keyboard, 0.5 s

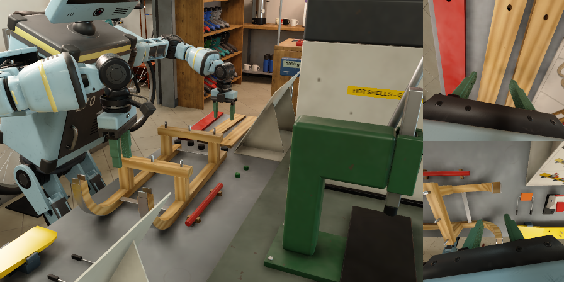R -211 382 835, 1 100 1, -19 1 -98, 46. L 60 555 1673, 0 100 0, 89 0 -46, 71. Base. Camera 1436, 0 38 93, 100 -1 0

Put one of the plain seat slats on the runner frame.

L> f41 w1
